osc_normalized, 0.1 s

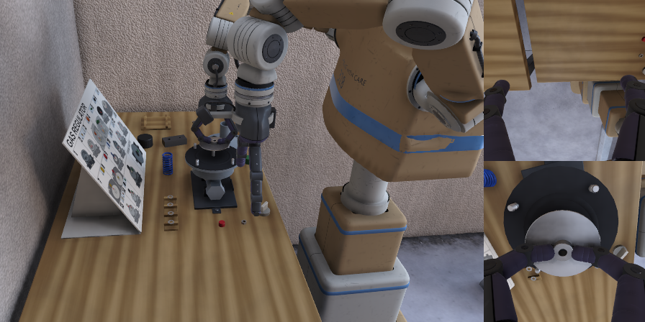R 399 -163 153, -1 0 -100, -97 25 1, 16, tips 0 -18 129, 0 15 130. L 398 294 320, 0 0 -100, 0 -100 0, 126, tips 0 75 146, 0 -74 147. Base. Camera 531 902 714, -17 -85 -49, -98 16 5

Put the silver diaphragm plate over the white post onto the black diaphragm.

[0.000, -0.005, 0.000, 0.000, 0.000, 0.000, 0.98, 0.000, 0.000, 0.000, 0.000, 0.000, 0.000, 0.000, 0.000, 0.000, 0.000, 0.000, 0.000, -1.00, 0.000, 0.000, 0.000, 0.000, 0.000, 0.000, 0.000, 0.000, 0.000]
